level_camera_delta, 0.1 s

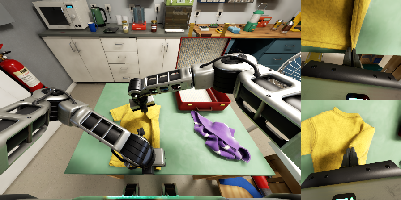R -28 458 325, 11 97 20, 96 -16 24, 2. L 21 483 78, 28 96 0, 96 -28 0, 3. Base. Head 0 49. Camera 525, 0 75 66, 100 0 0

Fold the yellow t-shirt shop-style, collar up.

R487506500502496499499 L493502500500499495499 B500500500
